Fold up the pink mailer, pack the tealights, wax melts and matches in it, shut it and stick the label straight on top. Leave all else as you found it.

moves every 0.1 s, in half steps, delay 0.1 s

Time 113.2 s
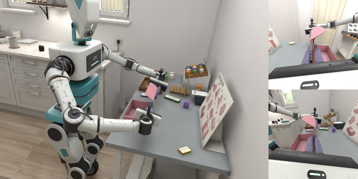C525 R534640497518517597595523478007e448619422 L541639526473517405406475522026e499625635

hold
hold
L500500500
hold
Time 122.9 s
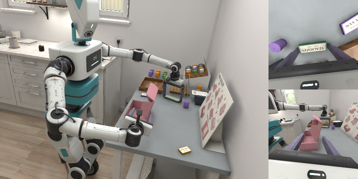C525 R521638475518517597595523478084e434615414 L586673589508599511419500558128e515600616

hold
L500500500500500500490
L500500500500500500490
L500500500500500500490
L500500500500500500490
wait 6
L497456497
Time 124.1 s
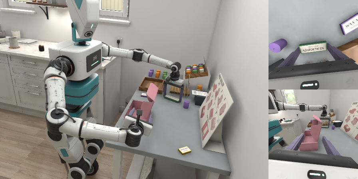C525 R521638475518517597595523478084e434615414 L586673589508599511418500558119e515600616

L489414495500502500500
L463410499500508500500
L435432502500516500500
L415454503500520502500
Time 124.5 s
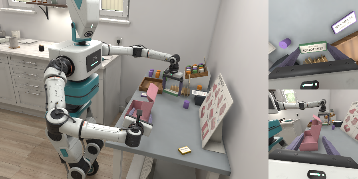C525 R521638475518517597595523478084e434615414 L581658588509599511421501562119e514594622

L402468504499524504500e468482578
L400474503501526502500e465486572
L398478503501526502500
L400480497499524504500
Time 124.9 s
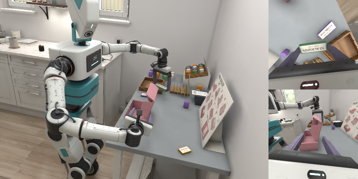C525 R521638475518517597595523478084e435615414 L560650589512599510434501575119e507590640

L401480485499526504500
L408486462501526504500
L416496441501526502500
L421500430500526502500
